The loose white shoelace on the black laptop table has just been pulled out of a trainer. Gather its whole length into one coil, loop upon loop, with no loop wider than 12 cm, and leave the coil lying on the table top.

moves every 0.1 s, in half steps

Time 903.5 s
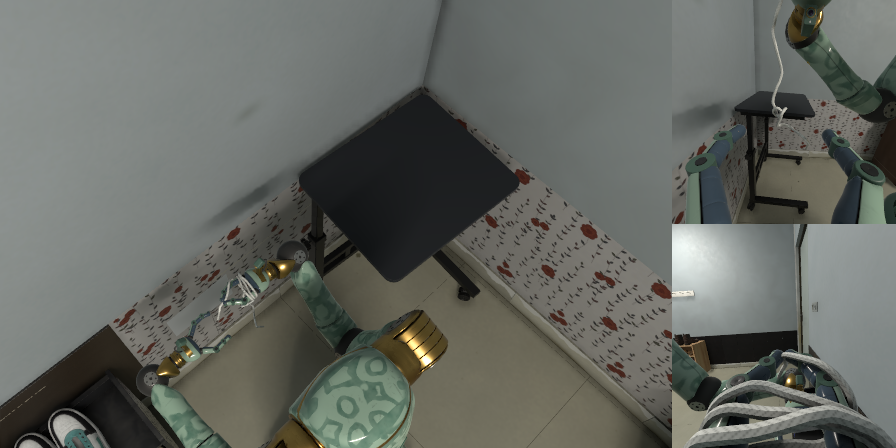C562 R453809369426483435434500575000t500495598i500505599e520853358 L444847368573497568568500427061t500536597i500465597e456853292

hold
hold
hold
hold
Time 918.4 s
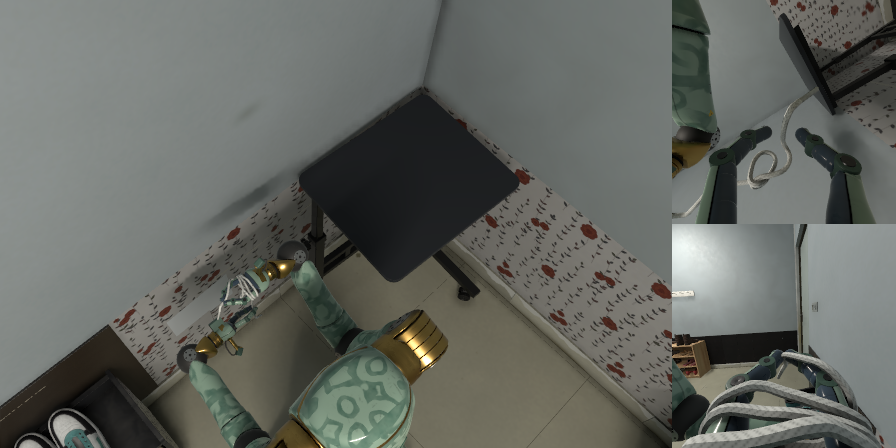C562 R453809369426483435434500575000t500495598i500505599e520853358 L461860383573500568459580544017t500514596i500486597e468855303

Lt500495500i500505500
Lt500495500i500505500
Lt500495500i500505500
Lt500495500i500505500
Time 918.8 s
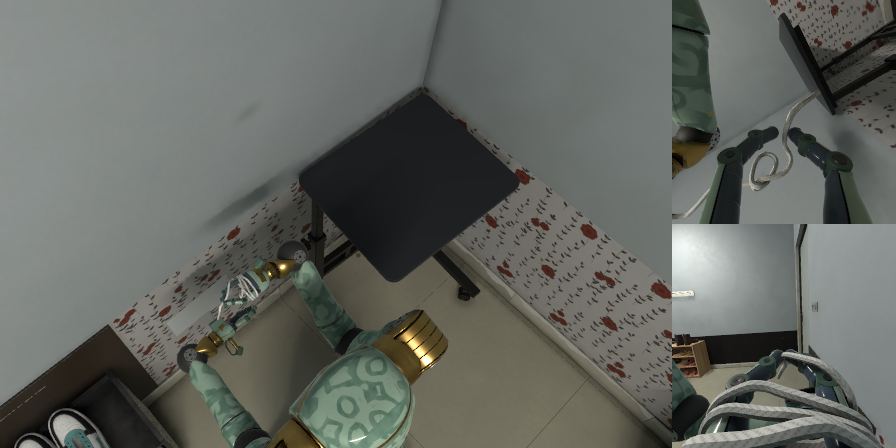C562 R453809369426483435434500575000t500495598i500505599e520853358 L461860383573500568459580544006t500508596i500491597e468855303

Lt500495500i500505500
Lt500495500i500505500
Lt500495500i500506500
Lt500494499i500506499
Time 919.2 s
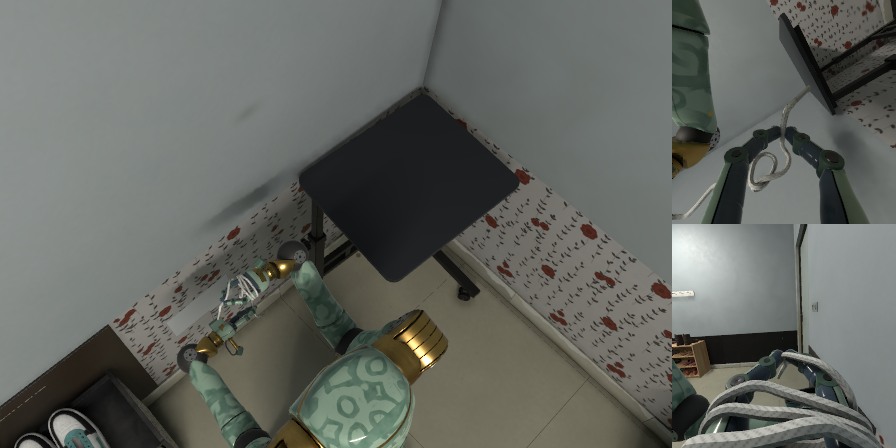C562 R453809369426483435434500575000t500495598i500505599e520853358 L461860383573500568459580544000t500505598i500494598e468855303

Lt500493499i500508499
Li500509498
Lt500492496i500511495
Lt500486493i500519490
Lt500483490i500523486
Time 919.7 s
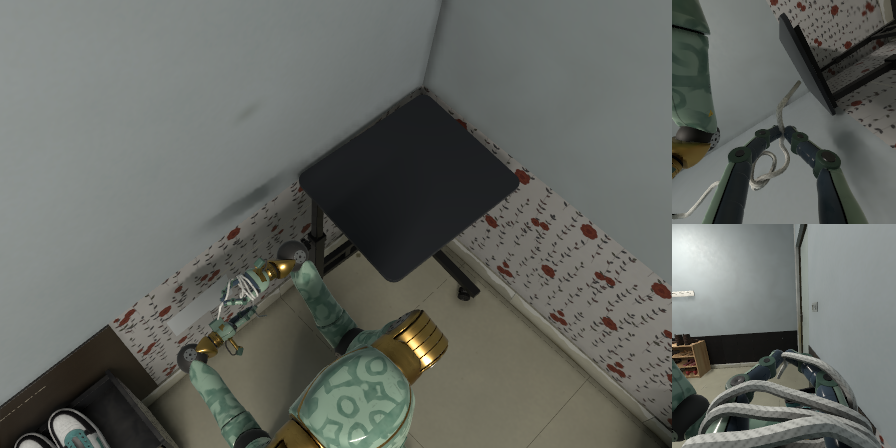C562 R453809369426483435434500575000t500495598i500505599e520853358 L461860383573500568459580544000t500504598i500495598e468855303

hold
hold
Lt500486492i500521488
hold
